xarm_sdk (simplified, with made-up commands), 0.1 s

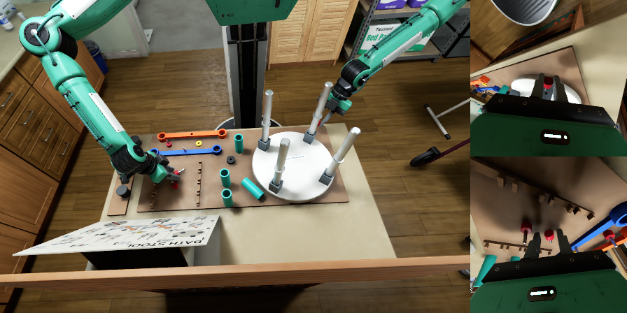R 488 -341 34, -22 36 -91, -85 -52 -1, 34. L 337 237 66, 19 -43 -88, 64 73 -21, 19. Base. Camera 916 -107 766, -54 0 -84, 8 100 -5
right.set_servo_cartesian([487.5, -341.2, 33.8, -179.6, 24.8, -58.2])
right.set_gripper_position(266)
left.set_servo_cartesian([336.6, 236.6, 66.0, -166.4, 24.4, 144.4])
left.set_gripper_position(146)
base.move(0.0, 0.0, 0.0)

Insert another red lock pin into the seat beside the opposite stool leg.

right.set_servo_cartesian([487.9, -343.1, 28.8, -179.8, 25.0, -58.3])
left.set_servo_cartesian([336.5, 236.6, 66.0, -166.4, 24.4, 144.5])
left.set_gripper_position(0)
base.move(0.1, 0.1, 0.0)
